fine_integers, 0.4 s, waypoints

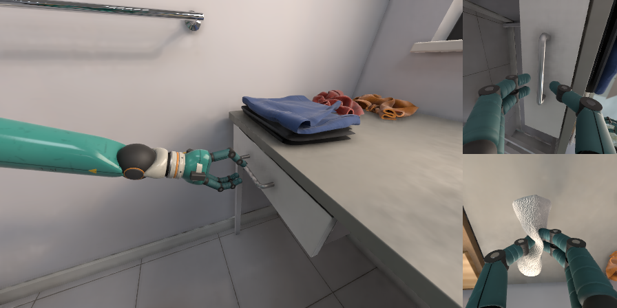R 403 -407 1000, 2 1 -100, 82 58 3, 3, tips 0 -15 145, 12 5 146, -12 6 146. L 512 86 721, 53 -77 -35, 19 -30 94, 30, tips 0 24 145, 12 -23 147, -12 -23 146. Base. Head 14 32. Camera 189 22 977, 83 21 -52, 25 -97 0
40310,-40719,100008,14396,27735,343,309,0,-1490,14494,1152,505,14632,-1152,553,14631,51224,8611,72145,18668,5635,4050,2994,0,2413,14549,1151,-2274,14658,-1152,-2307,14647,0,0,0,2504,5503

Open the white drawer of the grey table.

40294,-40708,100018,14390,27740,343,0,0,1666,12630,1151,-1946,13243,-1151,-1916,13273,51467,8286,72044,18684,5661,4052,3014,0,2416,14543,1151,-2346,14653,-1152,-2316,14641,-5,4,0,2517,5490
